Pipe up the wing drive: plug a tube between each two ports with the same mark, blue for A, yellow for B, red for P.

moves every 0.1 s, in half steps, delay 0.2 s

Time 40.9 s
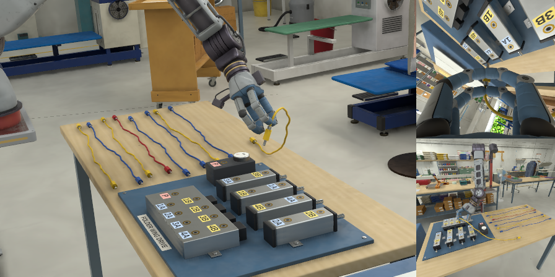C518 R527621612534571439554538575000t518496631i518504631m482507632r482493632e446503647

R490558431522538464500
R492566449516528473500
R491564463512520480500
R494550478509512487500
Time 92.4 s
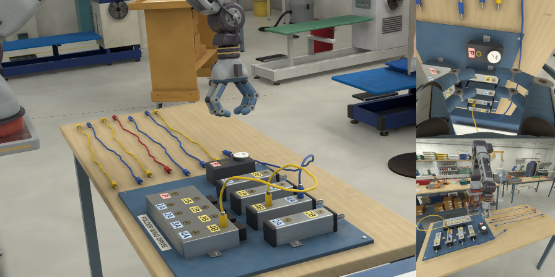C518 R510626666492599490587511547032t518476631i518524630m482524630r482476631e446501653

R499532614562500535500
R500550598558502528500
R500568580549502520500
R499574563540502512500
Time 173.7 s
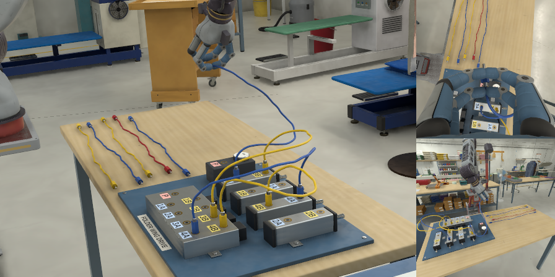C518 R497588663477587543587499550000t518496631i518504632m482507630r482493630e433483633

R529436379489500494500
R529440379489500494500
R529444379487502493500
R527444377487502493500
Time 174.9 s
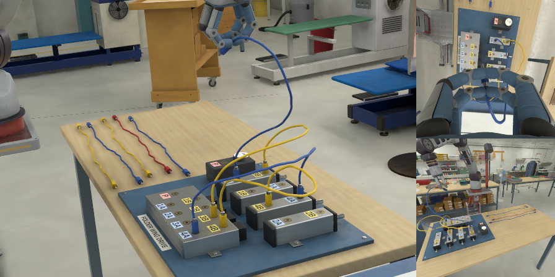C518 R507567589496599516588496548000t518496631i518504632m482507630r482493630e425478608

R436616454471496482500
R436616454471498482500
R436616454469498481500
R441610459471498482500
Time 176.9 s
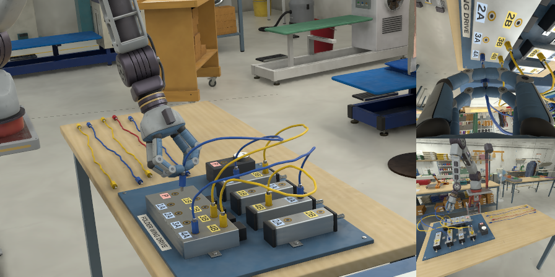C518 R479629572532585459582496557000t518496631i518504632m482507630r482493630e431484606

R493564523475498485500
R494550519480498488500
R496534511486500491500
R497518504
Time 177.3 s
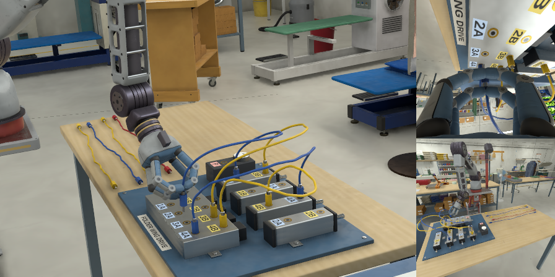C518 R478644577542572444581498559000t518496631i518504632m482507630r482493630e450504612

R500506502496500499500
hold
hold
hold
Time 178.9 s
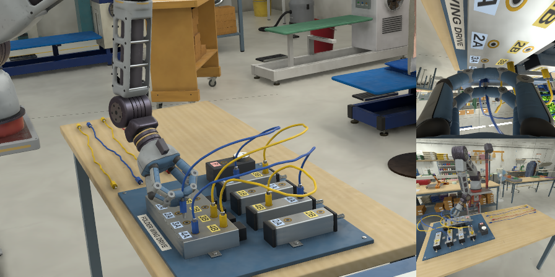C518 R478646577543569442581499559000t518496631i518504632m482507630r482493630e453508613

R509518498
R505514495
R503510496
R500508500
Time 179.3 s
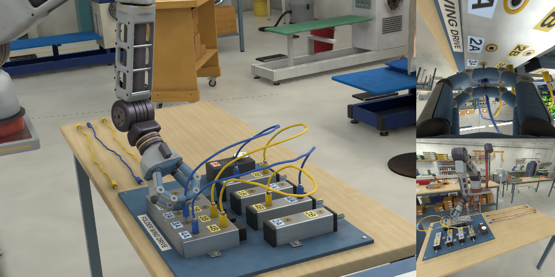C518 R479649576543569442581499559000t518496631i518504632m482507630r482493630e455511613

R500506502
hold
hold
hold
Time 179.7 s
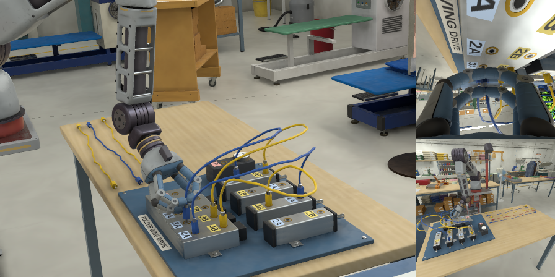C518 R479650576543569441581499559000t518496631i518504632m482507630r482493630e455512613

hold
hold
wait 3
R496504497509500496500
R495508495518500493500
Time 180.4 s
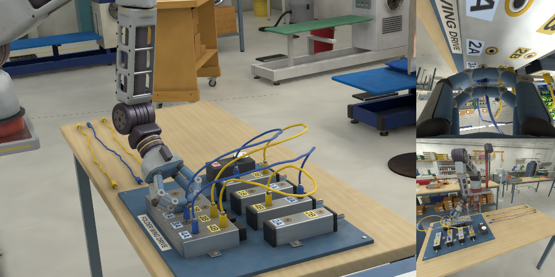C518 R479650576543569441581499559000t518496631i518504632m482507630r482493630e455512613

R497516493515500495500
R500524498
R500530500
R500530500
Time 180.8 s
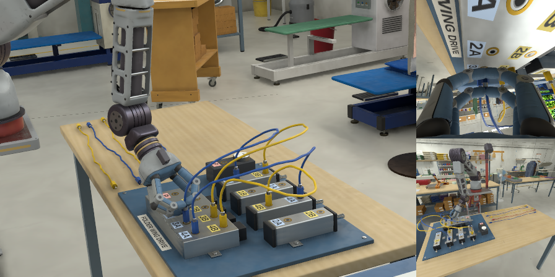C518 R479651576546571447581491558000t518496631i518504632m482507629r482493630e454511609

R502528498m500467470r500534470
R502524498m500467472
R500512500m500467473r500534473
R497500504m500467474
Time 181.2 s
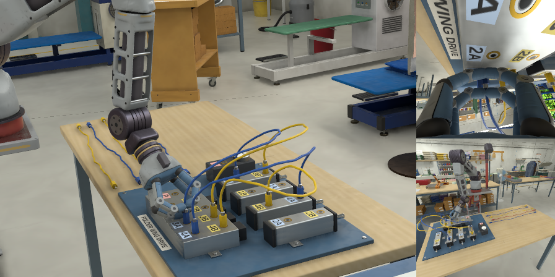C518 R479652575546571446581491558000t518496631i518504632m482507627r482492627e455514608

R497496504m500467472r500534472
R500496502m500467469r500534468
hold
Rm500466467
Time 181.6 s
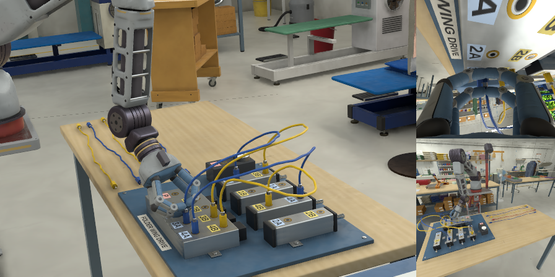C518 R479652576546572447581491558000t518496631i518504632m482507630r482493630e455512608

R500498500
hold
hold
hold
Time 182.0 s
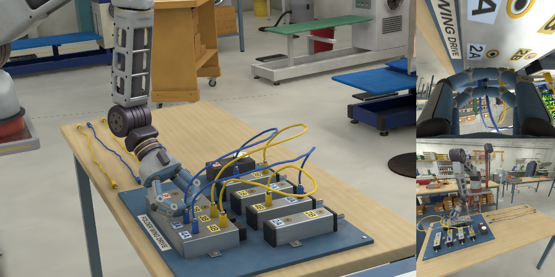C518 R479652576546572447581491558000t518496631i518504632m482507630r482493630e454512608

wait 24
Rt500522479i500466465m500469471r500532470
R500500500t500509489i500482482m500483485r500517485
Rt500490498i500507496m500506498r500494498
Rt500481501i500520499m500517500r500484500
R500500500m500519501r500482501
Rm500514502
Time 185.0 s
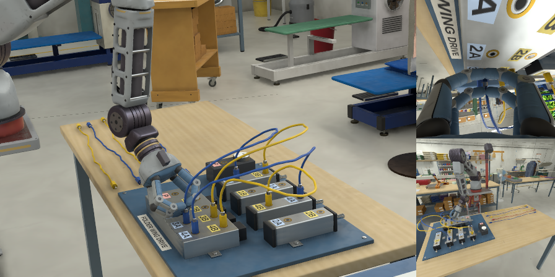C518 R479652576546572447581491558000t518493628i518504629m482508629r482492629e454512608

Rt500497500m500505501r500495501
Rt500499499m500500501
Rm500499500r500501500
Rm500499500
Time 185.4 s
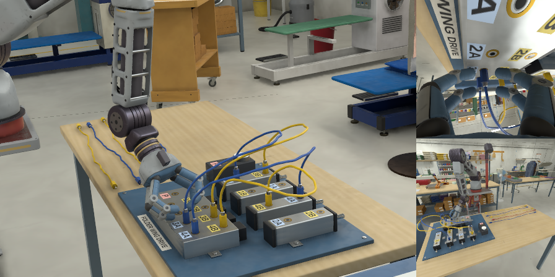C518 R479652576546572447581491558031t518476631i518523630m482525630r482475630e454512608

hold
R500502500
R496496507
R488480520
R477462534
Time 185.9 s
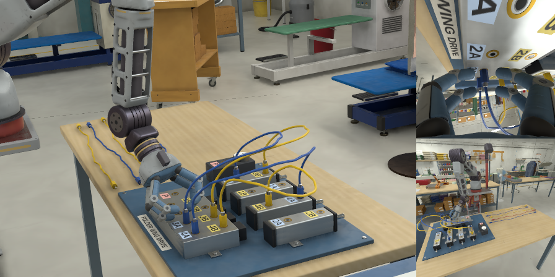C518 R479652576546572447581491558032t518476631i518524630m482524631r482476630e454512608

R466446548
R459434561497502505500
R453424572495504513500
R453422578492508519500
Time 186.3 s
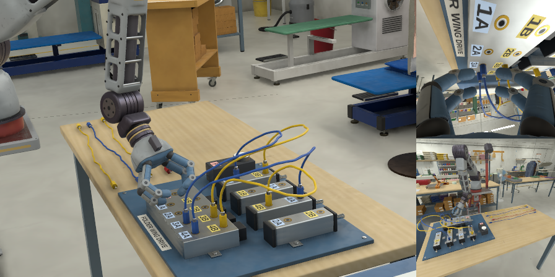C518 R474643584545572447581491558032t518476631i518524630m482524631r482476630e452505615

R454424574491510523500
R456430573491510525500
R459434569491510525500
R461438570491508525500
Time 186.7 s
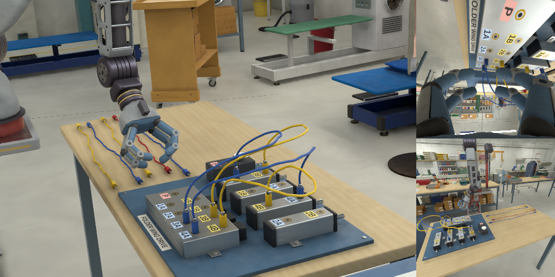C518 R464627599533574441584505554032t518476631i518524630m482524631r482476630e439488633

R464440568490504529500
R463446570489496534500
R464456574485486542500
R469472573486472548500
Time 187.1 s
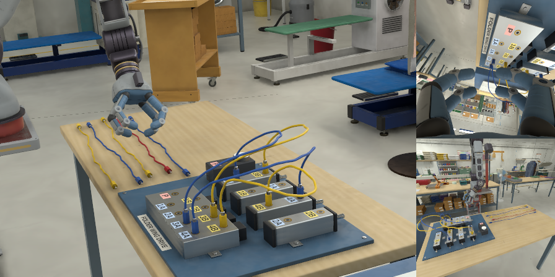C518 R455615613517574435583524550032t518476631i518524630m482524631r482476630e424477646

R478496567487458554500
R484520560489448555500
R488540559491440553500
R488548559492438549500
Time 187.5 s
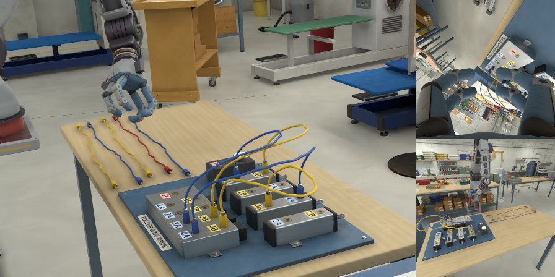C518 R449611629508572431550557565032t518476631i518524630m482524631r482476630e418476658

R490554559492436547500
R492554560492436547500
R494546558490436547500
R496534558488436547500
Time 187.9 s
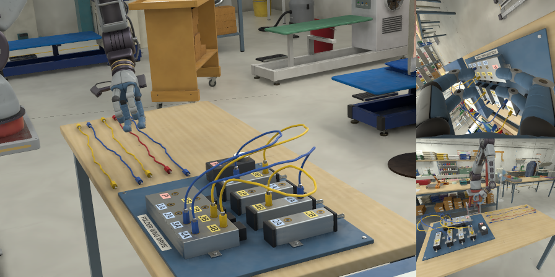C518 R447621639514571431503569572032t518476631i518524630m482524631r482476630e420482668

R496522560486436548500
R498512561486438548500
R500508561484440548500
R500510557482444547500
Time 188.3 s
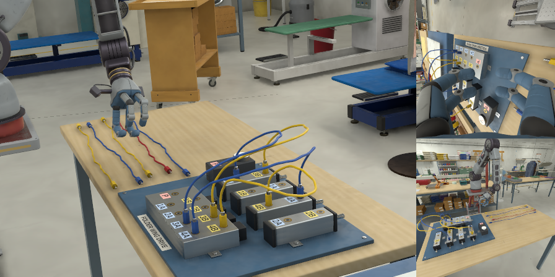C518 R446627652521571432449567555032t518476631i518524630m482524631r482476630e420489680

R503520556481448545500
R503532554483450541500
R504544552484454538500
R502552547485458536500
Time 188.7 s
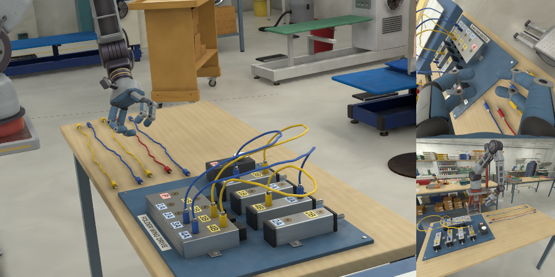C518 R447630664524570432415549520032t518476631i518524630m482524631r482476630e417493688

R503558544485460534500
R502562541488464530500
R502564539488468528500
R503564537488470526500
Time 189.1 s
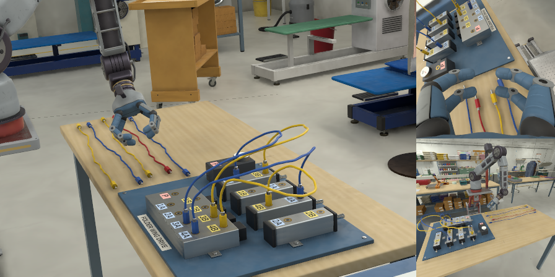C518 R447641673527569433404526488032t518476631i518524630m482524631r482476630e417504698

R503562535489470524500
R502554531492474521500
R499540522493482515500
R499526514496488509500
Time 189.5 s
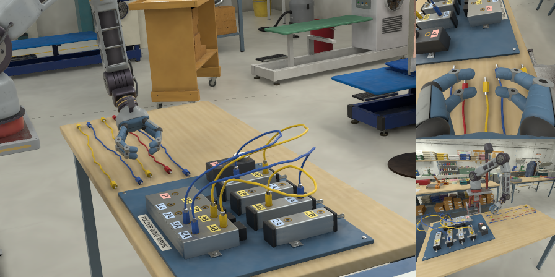C518 R448654681529568433406507466032t518476631i518524630m482524631r482476630e418517707

R501512506
R502504502500498502500
hold
hold
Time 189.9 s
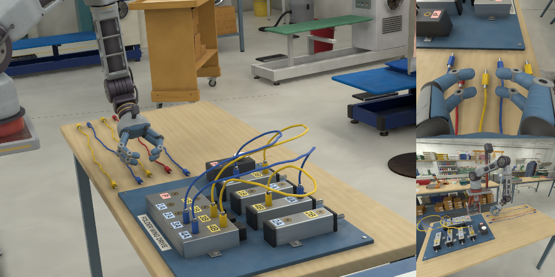C518 R448659684530568433409500459032t518476631i518524630m482524631r482476630e418523710

hold
R502508500500508500500t500503500i500497500m500497500r500503500
R502518500502514500500t500505500i500495500m500495500r500505500
R504524501m500495500r500505500
R500522500t500503500i500495500m500495500r500505500
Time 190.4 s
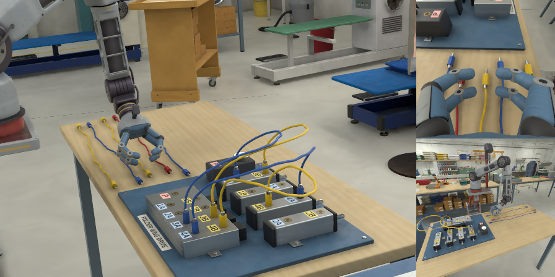C518 R448659684529568432408500461031t518477631i518523630m482524631r482476630e419524710

R500520502t500502500i500495500m500495500r500505500
R500518500t500502500i500495500m500495500r500505500
R500516500t500503500i500495500m500495500r500505500
R500510500t500504500i500495500m500495500r500505500
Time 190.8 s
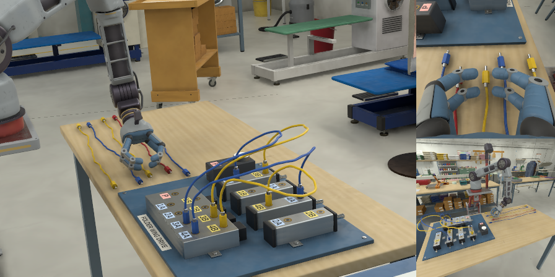C518 R448664684525568432406500465019t518482631i518517630m482517631r482483630e421529711

R500504500t500504500i500495500m500495500r500505500
Rt500504500i500495500m500495500r500505500
Rt500504500i500495500m500495500r500505500
Rt500504500i500495500m500495500r500505500
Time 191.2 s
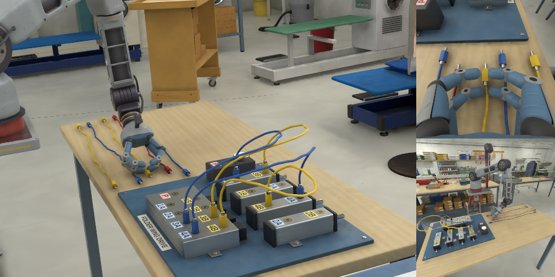C518 R448666684525568432406500465010t518486631i518511630m482512631r482489631e421530711

Rt500504500i500495500m500494499r500505500
Rt500505500i500495500m500494499r500506499
Rt500505500i500495500m500498499r500507499
Rt500505499i500495499r500502498
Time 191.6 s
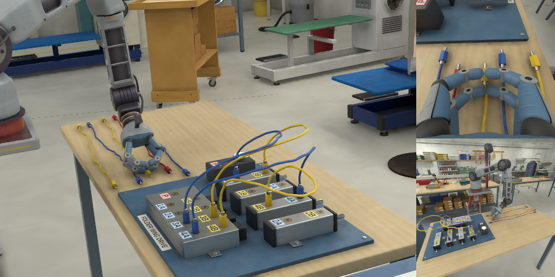C518 R448666684525569432406500465000t518490631i518506631m482509632r482492632e421530711

Rt500506499i500495499m500498498
Rr500501498
Rt500507499
Rt500505496i500491494m500492496r500508496
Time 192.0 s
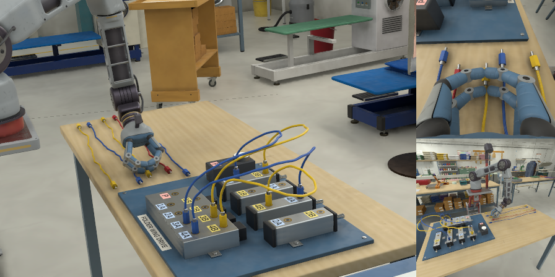C518 R448666684525569432406500465000t518494633i518505633m482509632r482492632e421530711

Rt500514488i500478483m500480486r500520486
Rt500521480i500468469m500469474r500530474
Rt500525475i500463460m500464464r500535464
Rt500525475
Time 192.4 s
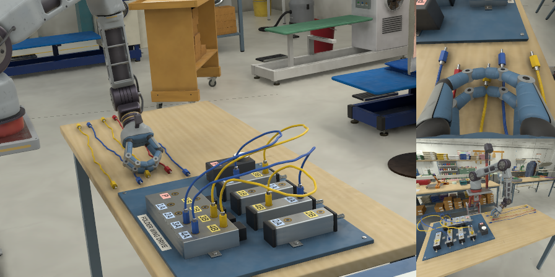C518 R448666684525569432406500465000t518495632i518505632m482508631r482493631e421530711

Ri500464462m500465465r500535465
Rt500524477
hold
hold
hold
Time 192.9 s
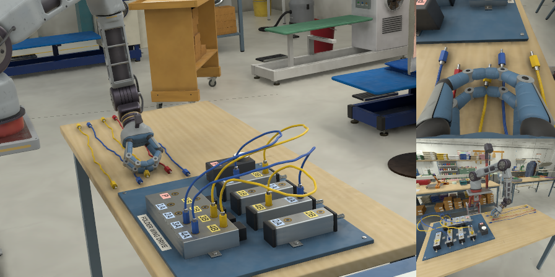C518 R448666684525569432406500465000t518496631i518504632m482508631r482494631e421530711

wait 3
R500490500
R500476500
R500452500
R499432496501502496500
R494408480505512487500
R490394459511522476500
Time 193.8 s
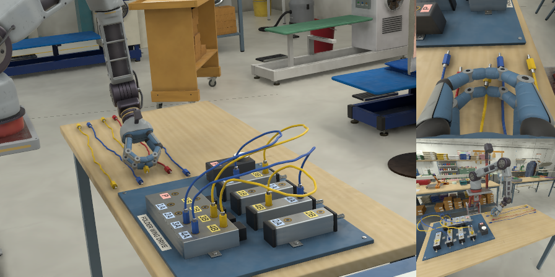C518 R448661684525568432406500465000t518496631i518504632m482508631r482494631e420525710

R486386440517530465500
R482388429521536455500
R487396422523544450500
R500408418525548448500
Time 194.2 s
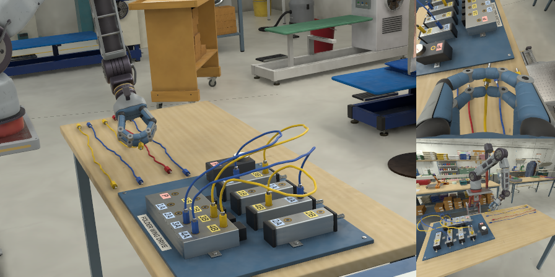C518 R447640677527570434404517478000t518496631i518504632m482508631r482494631e416505700

R518428420529550447500
R535448421532550445500
R552472425532550445500
R566490428532550445500
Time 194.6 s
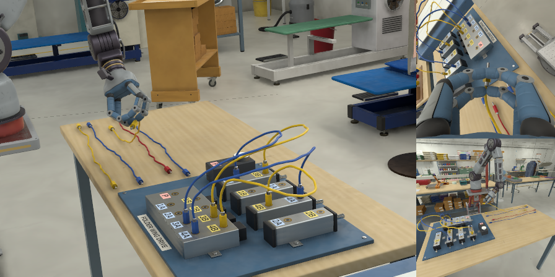C518 R447621660532571437416551515000t518496631i518504632m482508631r482494631e411485683

R572502427534550446500
R575508425535550448500
R572510419537552448500
R567510414537552448500
